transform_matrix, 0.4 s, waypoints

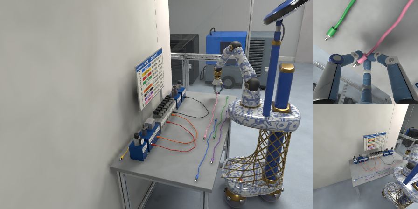R 375 -325 884, -1 0 -100, 95 30 -1, 8, tips 0 -16 146, 8 8 144, -5 8 142. Base. Camera 29 1947 1928, 36 -82 -45, -93 -37 -7
matrix: -0.299 0.954 -0.007 0.375 0.954 0.299 -0.002 -0.325 0.000 -0.007 -1.000 0.884; gripper: 0.008; thumb: 0.000 -0.016 0.146; index: 0.008 0.008 0.144; middle: -0.005 0.008 0.142
base: 0.000 0.000 0.000

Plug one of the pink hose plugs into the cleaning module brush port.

matrix: -0.574 0.819 -0.001 0.417 0.819 0.574 -0.005 -0.320 -0.004 -0.004 -1.000 0.923; gripper: 0.007; thumb: 0.000 0.007 0.133; index: -0.012 -0.007 0.127; middle: 0.010 -0.006 0.129
